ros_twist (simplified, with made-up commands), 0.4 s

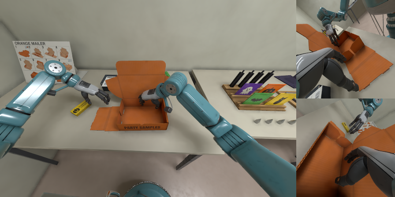R 523 26 82, 18 -6 -98, 29 96 0, 66, tips 15 9 125, 21 91 126, 4 90 125. L 513 311 90, 1 -7 -100, -7 99 -7, 85, tips 15 4 125, 21 -97 126, 4 -97 126. Base. Head 5 47. Camera 181 7 502, 68 6 -73, 9 -100 0

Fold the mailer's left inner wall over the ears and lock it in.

right_twist: {linear: {x: 0.000, y: 0.006, z: -0.151}, angular: {x: 0.01, y: 0.03, z: -0.02}}
right_gripper: {position: 0.076}
right_thumb: {thumb_x: 0.000, thumb_y: -0.008, thumb_z: 0.000}
right_index: {index_x: 0.000, index_y: -0.006, index_z: 0.001}
right_middle: {middle_x: 0.002, middle_y: -0.007, middle_z: 0.001}
left_twist: {linear: {x: 0.000, y: 0.000, z: 0.000}, angular: {x: 0.00, y: 0.00, z: 0.00}}
left_gripper: {position: 0.096}
left_thumb: {thumb_x: 0.000, thumb_y: 0.006, thumb_z: -0.002}
left_index: {index_x: 0.000, index_y: -0.008, index_z: -0.002}
left_middle: {middle_x: 0.000, middle_y: -0.003, middle_z: 0.000}
cmd_vel: {linear: {x: 0.000, y: 0.000}, angular: {z: 0.000}}
head: {pan: 0.00, tilt: 0.00}
